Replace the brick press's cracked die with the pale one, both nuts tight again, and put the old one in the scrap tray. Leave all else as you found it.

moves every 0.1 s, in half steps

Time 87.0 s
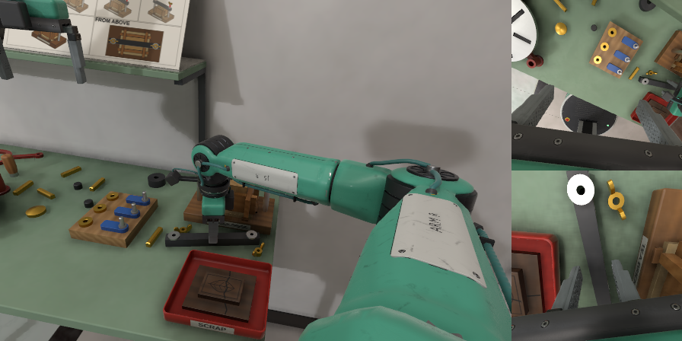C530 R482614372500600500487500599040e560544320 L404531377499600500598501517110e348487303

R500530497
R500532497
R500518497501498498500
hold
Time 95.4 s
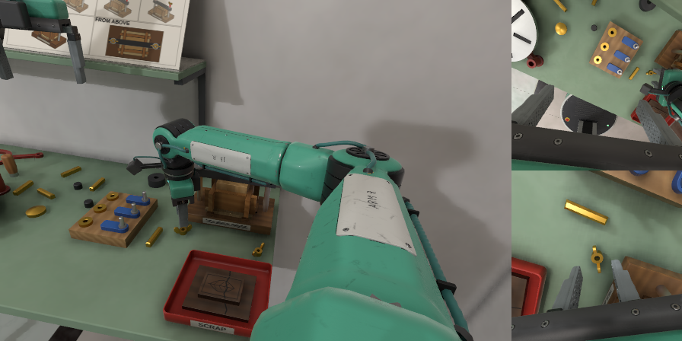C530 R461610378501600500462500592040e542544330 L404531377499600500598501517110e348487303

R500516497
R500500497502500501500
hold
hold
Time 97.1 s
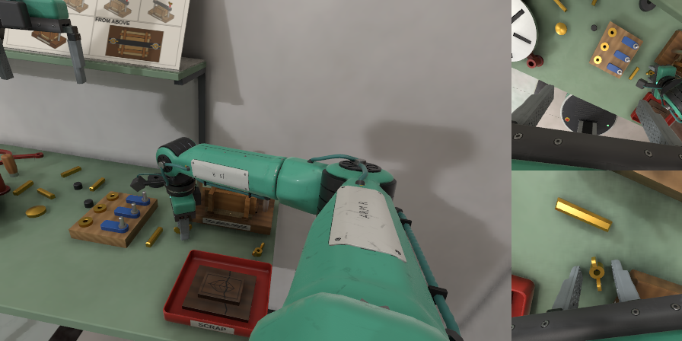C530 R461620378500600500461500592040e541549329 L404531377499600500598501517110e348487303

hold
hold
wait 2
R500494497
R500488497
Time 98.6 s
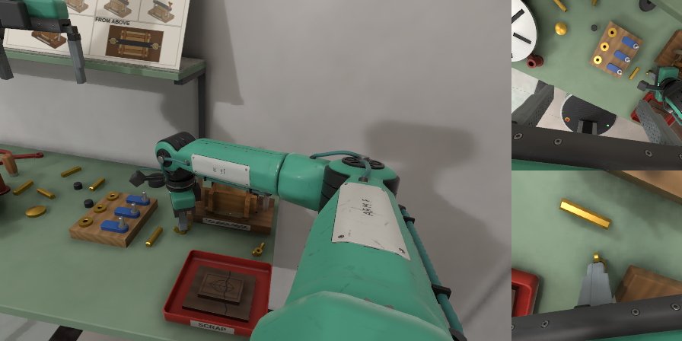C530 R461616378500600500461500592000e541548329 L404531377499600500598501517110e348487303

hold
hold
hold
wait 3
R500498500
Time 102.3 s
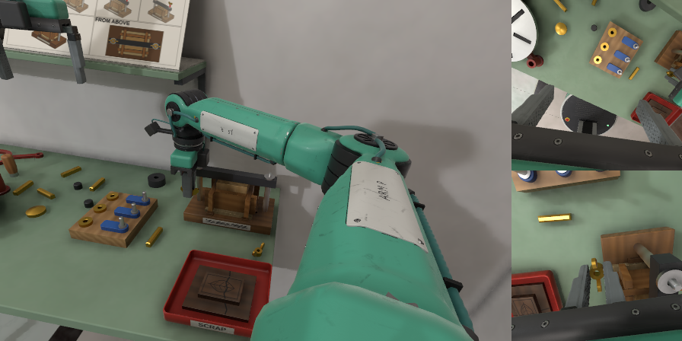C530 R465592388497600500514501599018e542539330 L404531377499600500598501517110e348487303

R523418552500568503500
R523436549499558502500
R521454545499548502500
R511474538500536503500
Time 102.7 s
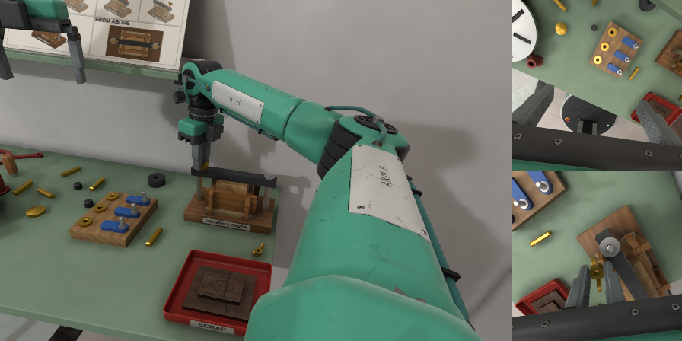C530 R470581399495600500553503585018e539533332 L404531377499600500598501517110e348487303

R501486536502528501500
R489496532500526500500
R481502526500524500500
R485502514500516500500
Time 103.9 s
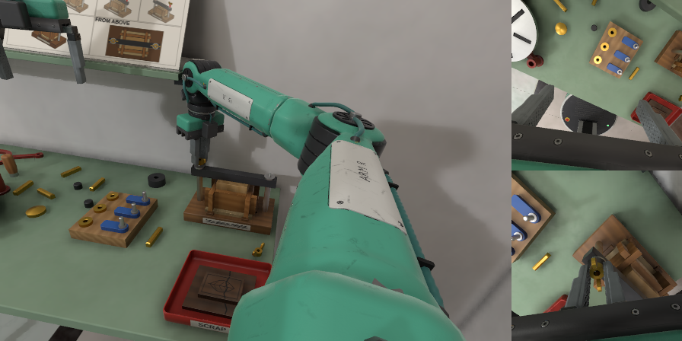C530 R467583405494600501568504573018e533534334 L404531377499600500598501517110e348487303

R501508496497546500500
R501506496494586501500
R501506496494606501500
R501506496493610502500
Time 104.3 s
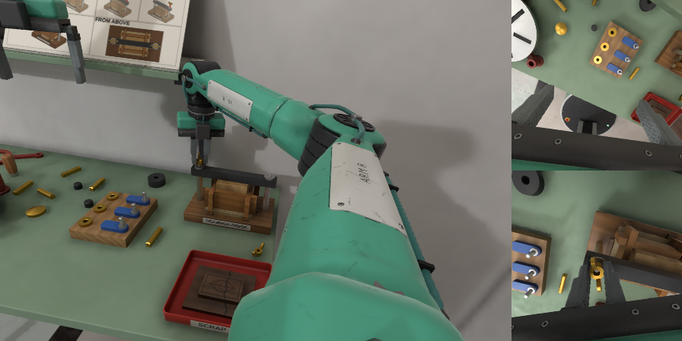C530 R467583405494600502598505520018e533534334 L404531377499600500598501517110e348487303

R501506496493612502500
R501506496492612501500
R501504496492612501500
R499504494494604501500
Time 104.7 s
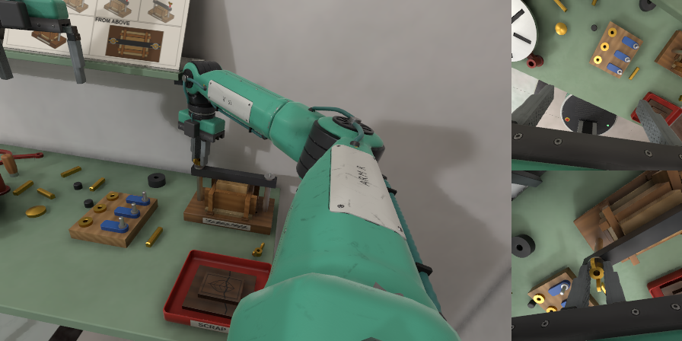C530 R467583405494600501582505443018e533535334 L404531377499600500598501517110e348487303

R499498494497566500500
R499490494497524500500
hold
hold
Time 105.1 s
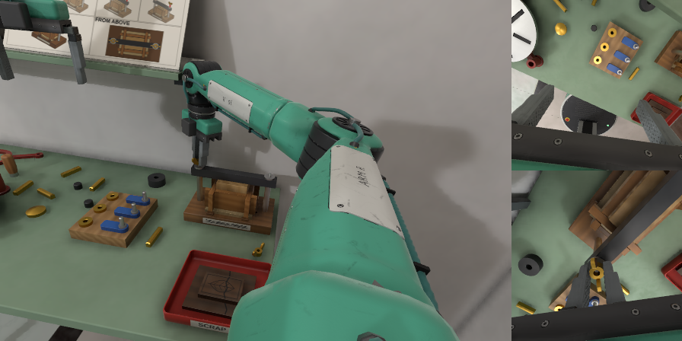C530 R467583405494600500569504428018e533535334 L404531378499600499598501517110e348487303

hold
R499488494502502501537
hold
R500492497500500500500
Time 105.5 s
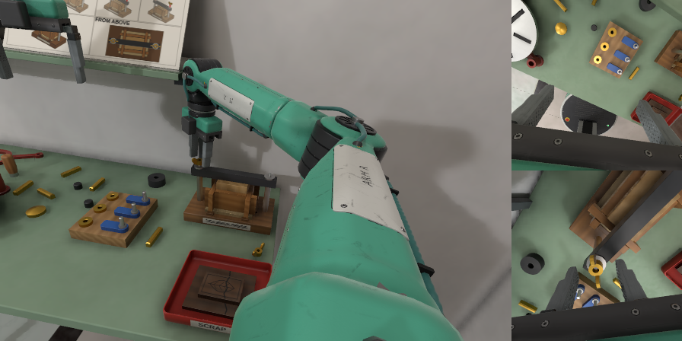C530 R467581405494600501569505427055e533535334 L404530377499600500598501517110e348487303

hold
R502500494
R511494486
R525490486500498500500
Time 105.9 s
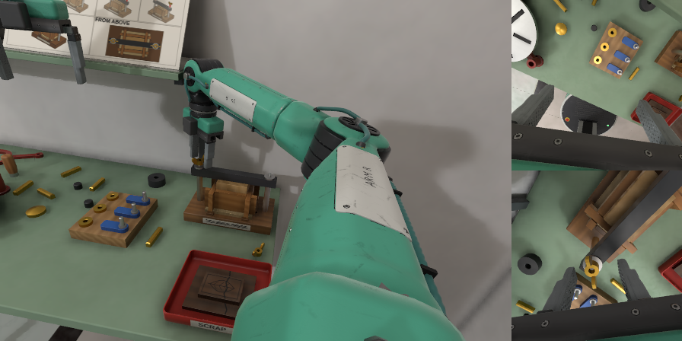C530 R469581404494600501569504428055e535535334 L404531378499600499598501517110e348487303

R542492501500492500500
R548498503500486500500
R543500489502486501500
R527500470503486500500
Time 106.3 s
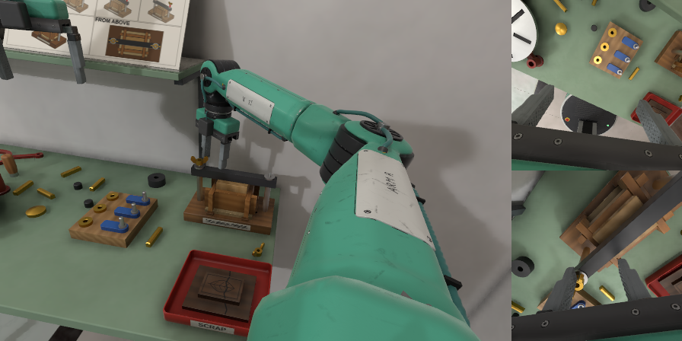C530 R478581403493600501575506434056e541535331 L404531378499600499598501517110e348487303

R509498454501486498500
R484498451500484500500
R464498461500484500500
R454498481500484500500
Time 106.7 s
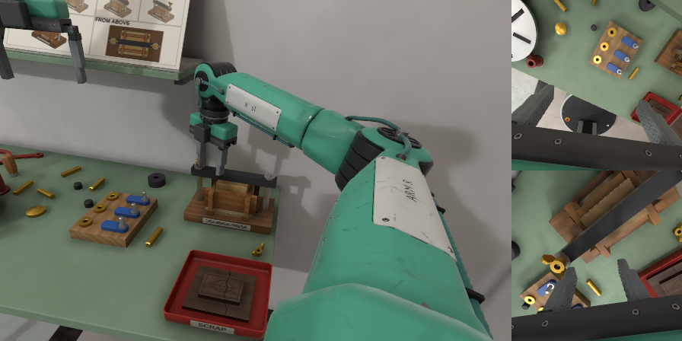C530 R474581395494600501582506443055e546536329 L404530377499600500598501517110e348487303

R455498507500486500500
R469498529500486500500
R485498546500486500500
R509498552502486501500
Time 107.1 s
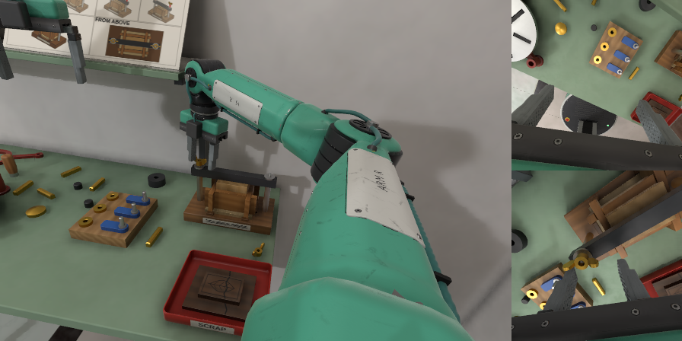C530 R469581402494600500588505452055e538535332 L404531377499600500598501517110e348487303

R531498545503486500500
R546498529503486500500
R548498506503486500500
R538498479503486500500
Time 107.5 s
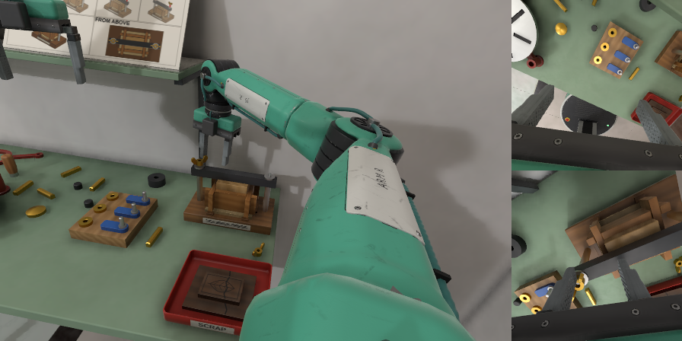C530 R477581407494600501592506462056e538534332 L404531378499600499598501517110e348487303

R524498458501486498500
R503498450500486500500
R477498453500486500500e511498496
R461498469500486500500
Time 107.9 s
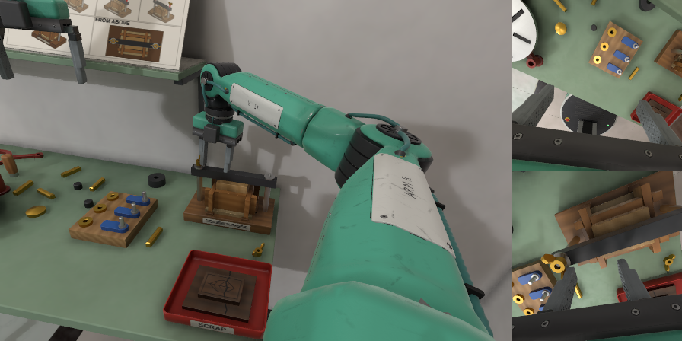C530 R477581398494600501596506472055e546535329 L404530377499600500598501517110e348487303

R454496491500486500500
R461498519500484500500
R473498540500484500500
R490498550500486500500
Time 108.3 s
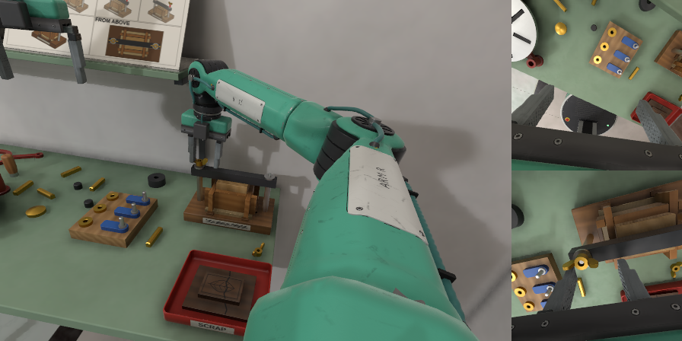C530 R471581403494600500598506483055e538534332 L404531377499600500598501517110e348487303

R511498553502486501500
R532498541503486500500
R544498518503486500500
R542498491503486500500
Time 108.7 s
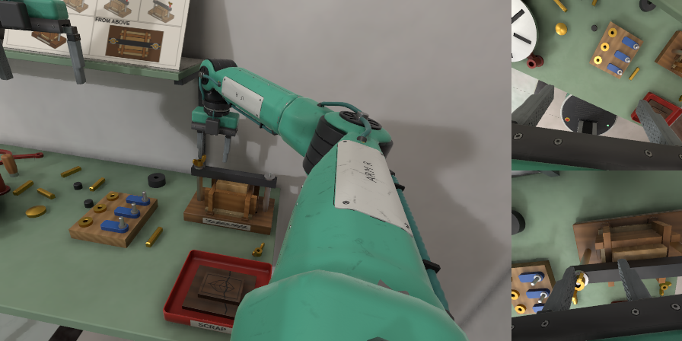C530 R476581410494600500600506494055e535533334 L404531378499600499598501517110e348487303

R537498467503488500500
R519498451500486500500
R497498448500486500500
R473498460500486500500
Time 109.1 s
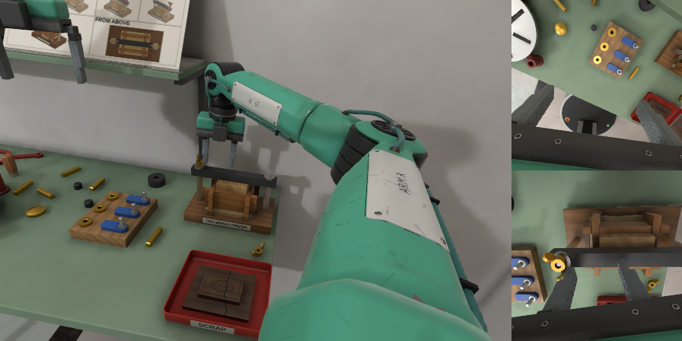C530 R479581401494600501600506504055e544534330 L404530377499600500598501517110e348487303

R458498479500486500500
R454498505500484500500
R459498529500484500500
R474498545500484500500
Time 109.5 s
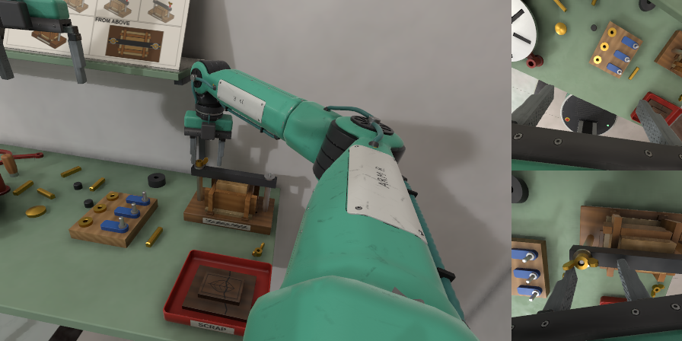C530 R471582404494600500599506515055e538534332 L404531377499600500598501517110e348487303

R492498554502486501500
R516498549503486500500
R535498531503486500500
R540496503503486500500
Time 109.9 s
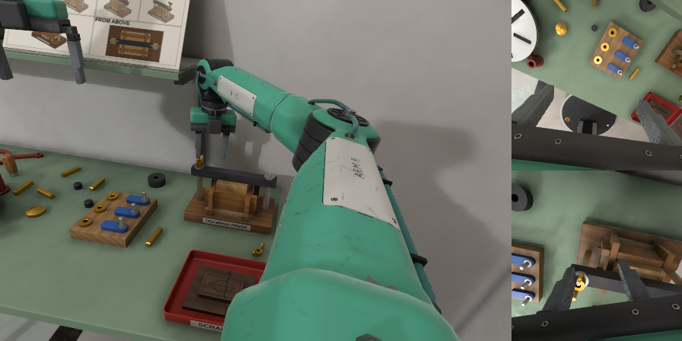C530 R474582413494600500596506526056e531533335 L404531377499600499598501517110e348487303

R544496481503488500500
R531498461503486500500
R513498450500486500500
R499498454498488499500
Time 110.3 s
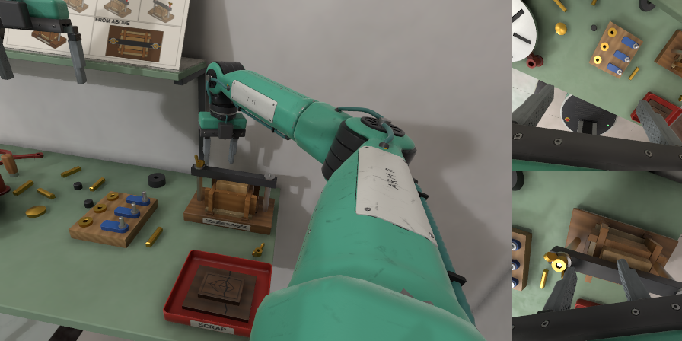C530 R480582405494600501594506535055e541534331 L404531377499600500598501517110e348487303

R495498476
R496498492500498500500
hold
hold
hold
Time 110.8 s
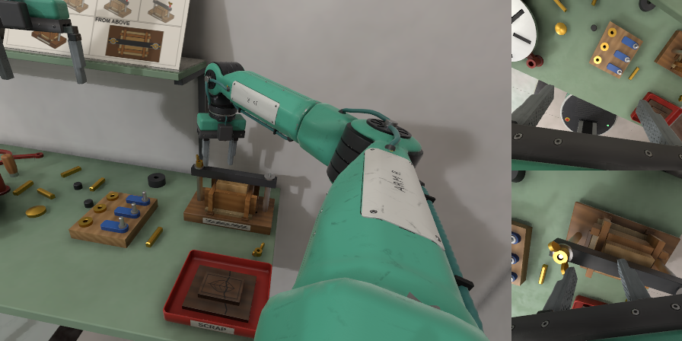C530 R479582404494600501593505537055e543534330 L404531377499600499598501517110e348487303

R479498492500494500500
R460498490500488500500
R451498506500486500500
R453500523501486498500
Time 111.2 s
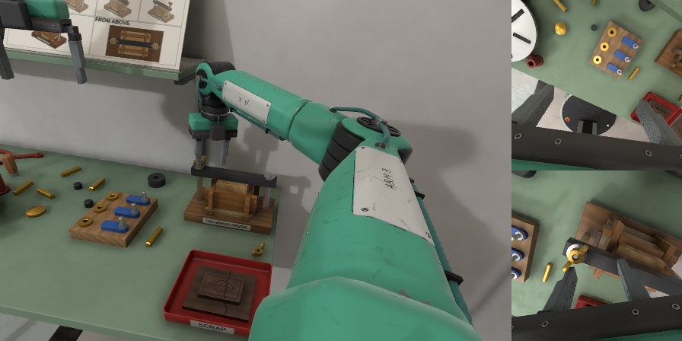C530 R474582404494600500590505543054e539534332 L404531377499600500598501517110e348487303

R459504515
R468506499502498501500
R486508492
R496506495
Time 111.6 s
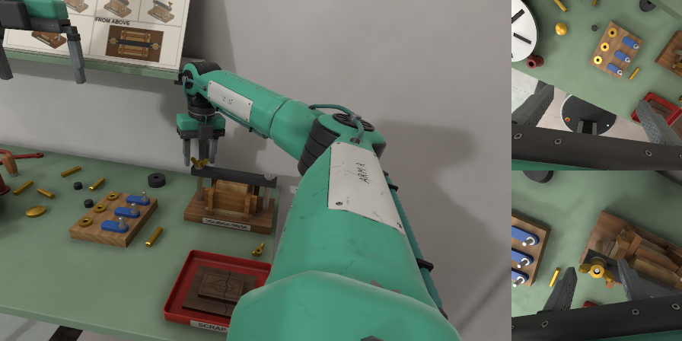C530 R467584405494600501589505546055e533534334 L404531377499600499598501517110e348487303

hold
R500500497
R500498497500500500460
R500498497500500500460
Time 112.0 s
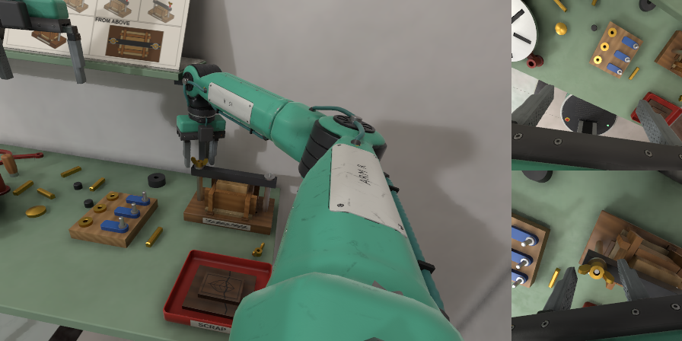C530 R467584405494600501589505546045e533535334 L404531377499600500598501517110e348487303

R500498497500500500460
R495498496500500500476
hold
hold
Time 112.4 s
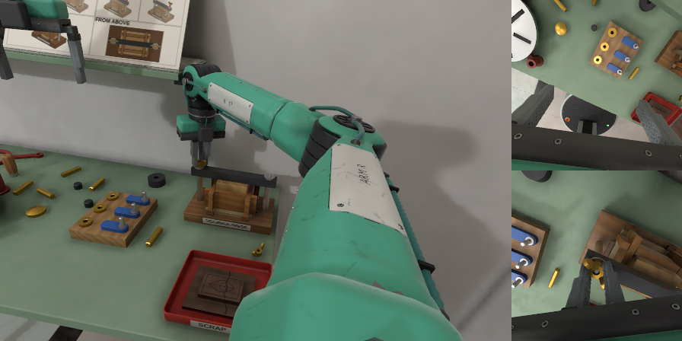C530 R467584405494600501589505546017e533535334 L404531377499600500598501517110e348487303

R500498497500506500500
R500498497499538502500
R500498497496574502500
R500498497494592501500
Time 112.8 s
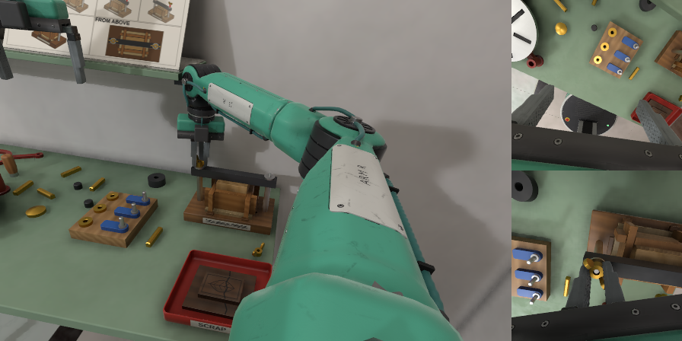C530 R467584405494600501599505512017e533535334 L404531377499600500598501517110e348487303

R498498499494598501500
R500498497496598502500
R500498497496592502500
R500498497496558502500
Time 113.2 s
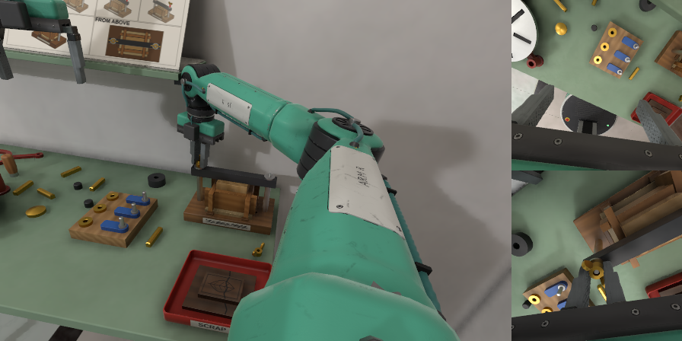C530 R467584405495600501587505450018e533536334 L404531377499600499598501517110e348487303

R500498497498524503500
R500498497498510503500
hold
R500498497498508503528
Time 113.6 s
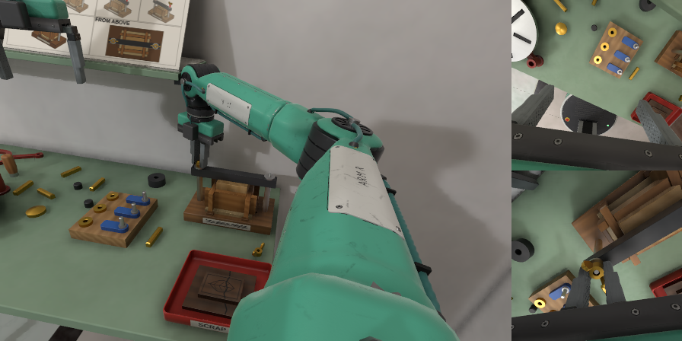C530 R467584405495600501585505447018e533536334 L404531377499600500598501517110e348487303

hold
hold
hold
R498492496
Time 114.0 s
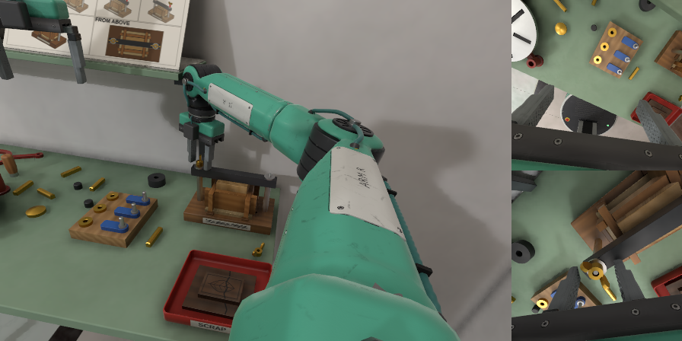C530 R467584405494600500583505445046e533536334 L404531377499600500598501517110e348487303

R498474496
R501456496
R511448488
R522454477
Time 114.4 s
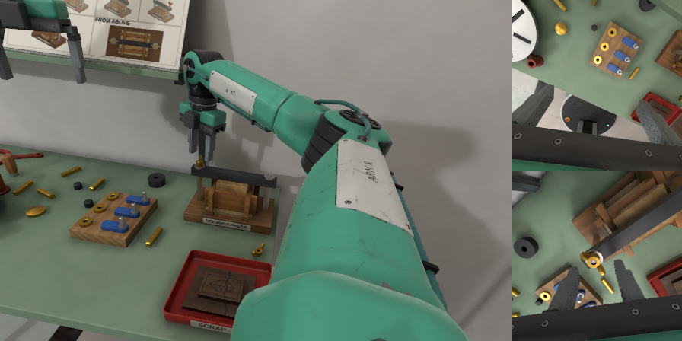C530 R469576404494600501583505445046e534533334 L404531377499600499598501517110e348487303

R544474458500502497500
R561500441500502497494
R570524432500502497500
R570538432
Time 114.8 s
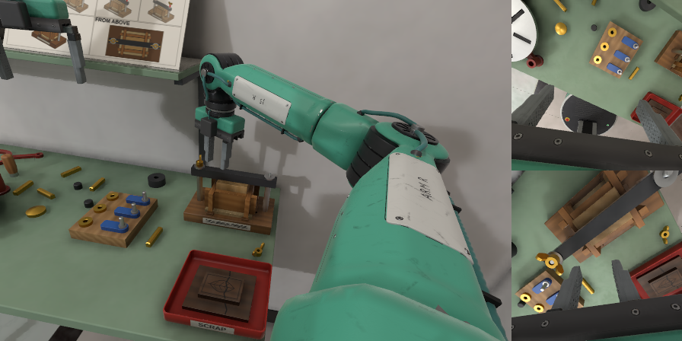C530 R482577392496600501582504443040e549533327 L404531377499600500598501517110e348487303

R566546434498502499500
R563550435497504498500
R563554435498504496500
R562554436
